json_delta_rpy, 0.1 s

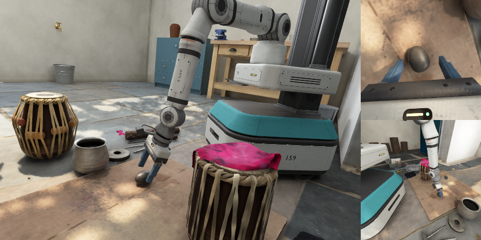R 581 248 54, 35 -3 -93, 35 -92 16, 78. Camera 587 908 433, -16 -95 -26, -98 14 10

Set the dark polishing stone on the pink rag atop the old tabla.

{"arm": {"position": {"x": 1.3, "y": 0.2, "z": -3.4}}}
